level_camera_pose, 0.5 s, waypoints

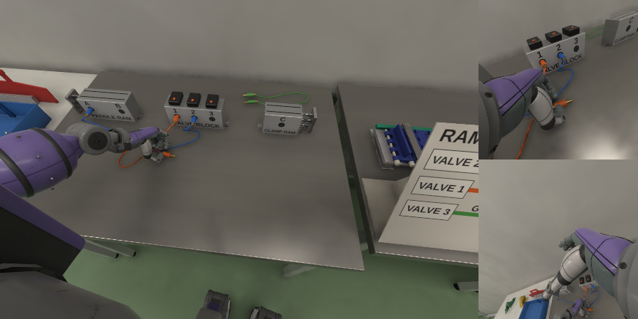R -11 -9 258, -93 23 28, 29 1 96, 96, tips 15 -12 123, 21 106 124, 4 106 125, -13 107 122. L -235 552 382, 36 93 -9, -25 0 -97, 7, tips 18 -31 106, 18 -63 107, 6 -43 74, -10 -40 66. Base. Head 16 57. Camera 564, 0 84 55, 100 0 0
R497498314407523528529501596096t500500500i500500500m500500500r500500500 L441638345536593491475500403007t500500500i500500500m500500500r500500500 B500500500 E500500

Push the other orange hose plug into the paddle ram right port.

L442642345536593491474500403007t500501500i500499500r500500501
